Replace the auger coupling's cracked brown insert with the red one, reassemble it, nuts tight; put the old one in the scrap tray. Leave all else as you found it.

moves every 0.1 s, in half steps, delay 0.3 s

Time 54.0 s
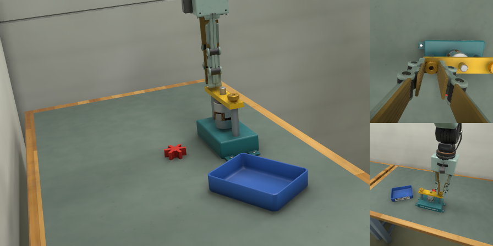C520 R511582567500600500532500405027e595416577

R498498499500414500500
R498498499500414500500
R498498499500412500500
R500498500500412500500
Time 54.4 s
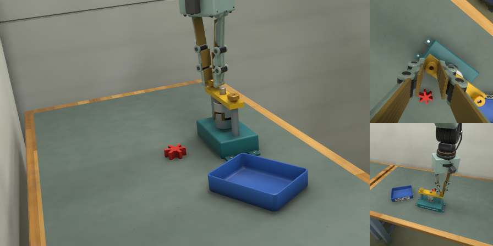C520 R510582567500600500581500442027e595416577

R500498500500414500500
R500498500500414500500
R500498500500412500500
R500498500500412500500
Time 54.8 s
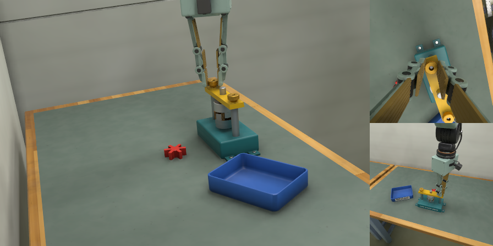C520 R510582567500600500600500500027e595416577

R500498500500414500500
R500498500500414500500
R500498500500412500500
R500498500500412500500
